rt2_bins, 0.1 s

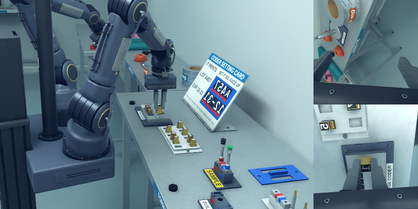R 365 -79 78, 1 0 -100, -98 21 -1, 15. L 348 408 208, 58 41 -71, -74 -11 -66, 110. Base. Camera -262 -1289 602, 42 83 -36, 90 -44 4

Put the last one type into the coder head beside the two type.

0 126 138 124 128 128 128 236 128 128 128 128 128 128 0 128 128 128
